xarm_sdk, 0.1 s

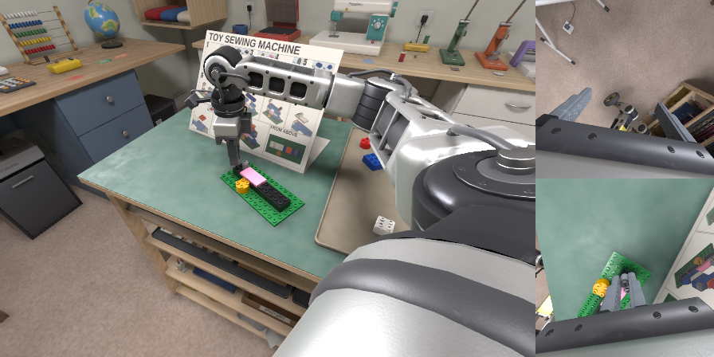R 471 -344 59, 0 0 -100, 64 -77 0, 14. L 300 471 123, 0 0 -100, 72 -69 0, 110. Base. Head -47 42. Camera 97 -61 406, 51 -54 -67, -73 -68 0
right.set_servo_cartesian([470.7, -343.7, 59.1, 179.9, 0.0, 39.7])
right.set_gripper_position(111)
left.set_servo_cartesian([300.5, 471.1, 122.9, 179.9, -0.1, 46.2])
left.set_gripper_position(850)
base.move(0.0, 0.0, 0.0)
head.move(-47.0, 42.0)

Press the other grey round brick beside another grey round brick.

right.set_servo_cartesian([470.7, -343.7, 51.2, 179.9, -0.1, 39.6])
right.set_gripper_position(3)
left.set_servo_cartesian([300.4, 471.1, 122.9, 179.9, -0.1, 46.2])
